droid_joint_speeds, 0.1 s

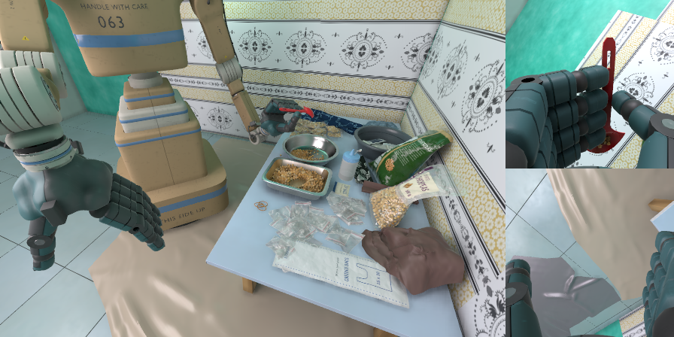R joints 61 6 55 9 -101 -76, 696 -139 218, 1 0 -100, 0 100 0, 156, tips 0 -96 181, 43 93 184, 14 93 184, -14 93 184, -43 93 184. L joints -5 18 48 -148 -102 -157, 319 508 241, 63 27 73, 77 -9 -63, 6, tips 0 43 181, 43 10 166, 14 10 166, -14 10 166, -43 10 166. Torso joints 222. Camera 1057 17 575, -74 32 -59, 40 92 -1

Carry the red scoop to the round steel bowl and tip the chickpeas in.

[0.00, 0.00, 0.00, 0.00, 0.00, 0.00, 0.00, 0.000, 0.000, 0.000, 0.000, 0.000, 0.000, 0.000, 0.000, 0.000, 0.000, 0.000, 0.000, 0.000, 0.000, 0.000, 0.00, 0.00, 0.00, 0.00, 0.00, 0.00, 0.98, 0.000, 0.000, 0.000, 0.000, 0.000, 0.000, 0.000, 0.000, 0.000, 0.000, 0.000, 0.000, 0.000, 0.000, 0.000, 0.000]
